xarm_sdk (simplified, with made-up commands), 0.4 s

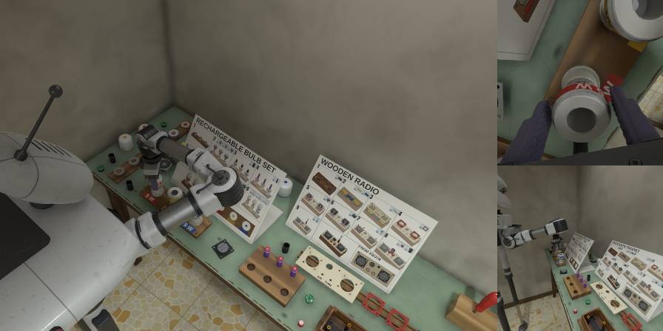R 582 203 85, 0 0 -100, -77 -64 0, 59. Base. Camera 35 -566 1199, 56 37 -74, 62 -78 7
arm.set_servo_cartesian([581.8, 203.4, 85.5, 179.9, -0.1, -50.2])
arm.set_gripper_position(458)
base.move(0.0, 0.0, 0.0)

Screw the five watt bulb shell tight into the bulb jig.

arm.set_servo_cartesian([580.7, 203.9, 85.4, 179.9, 0.5, -14.5])
base.move(-0.1, 0.0, 0.0)
